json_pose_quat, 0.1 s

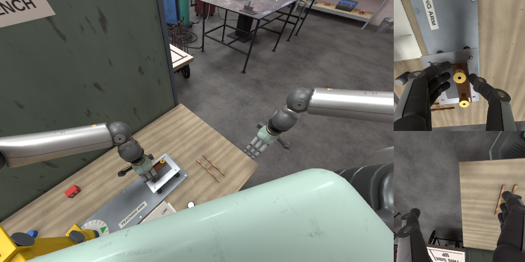R 376 -421 215, 15 -8 -99, -48 87 -14, 126, tips 0 -86 138, 23 85 140, 0 85 140, -23 84 140. L 411 140 141, 0 -1 -100, 97 26 -1, 35, tips 0 27 145, 23 -25 147, 0 -25 147, -23 -25 146. Base. Camera 123 -22 836, 54 -16 -83, -28 -96 0
{"right": {"position": [0.376, -0.421, 0.215], "rotation": [0.063, -0.253, 0.964, -0.057], "gripper": 0.126, "thumb": [0.000, -0.086, 0.138], "index": [0.023, 0.085, 0.140], "middle": [0.000, 0.085, 0.140], "ring": [-0.023, 0.084, 0.140]}, "left": {"position": [0.411, 0.140, 0.141], "rotation": [0.001, 0.610, 0.792, -0.005], "gripper": 0.035, "thumb": [0.000, 0.027, 0.145], "index": [0.023, -0.025, 0.147], "middle": [0.000, -0.025, 0.147], "ring": [-0.023, -0.025, 0.146]}, "base": [0.000, 0.000, 0.000]}

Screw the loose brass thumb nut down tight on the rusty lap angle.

{"right": {"position": [0.376, -0.421, 0.216], "thumb": [0.000, -0.087, 0.138], "ring": [-0.023, 0.085, 0.140]}, "left": {"position": [0.412, 0.138, 0.141], "rotation": [0.000, 0.398, 0.917, -0.005], "gripper": 0.034}}
